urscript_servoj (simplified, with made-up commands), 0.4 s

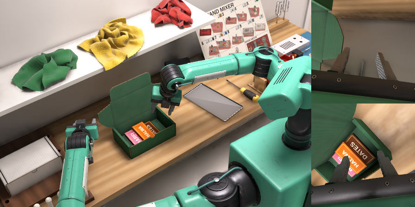R joints 91 6 -84 86 -106 87 -66, 615 115 122, 29 10 -95, -51 -82 -25, 58. L joints 81 78 -85 105 -93 19 0, 685 407 159, 83 -42 -37, 45 90 -1, 55. Torso joints 576. Base. Camera -438 686 1211, 67 -35 -66, -51 -86 -6
right: servoj([1.5855, 0.0964, -1.4679, 1.5031, -1.8417, 1.5209, -1.1585])
right: rq_move(121)
left: servoj([1.4117, 1.3696, -1.4809, 1.8316, -1.6160, 0.3260, -0.0002])
left: rq_move(128)
set_torso([0.576])
set_base([0.000, 0.000, 0.0000])

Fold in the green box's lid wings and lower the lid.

right: servoj([1.5285, 0.2510, -1.4052, 1.7286, -2.0291, 1.5087, -0.4920])
left: servoj([1.4297, 1.3701, -1.4999, 1.8311, -1.6123, 0.3238, -0.0005])
set_torso([0.575])
set_base([0.000, 0.000, -0.0002])
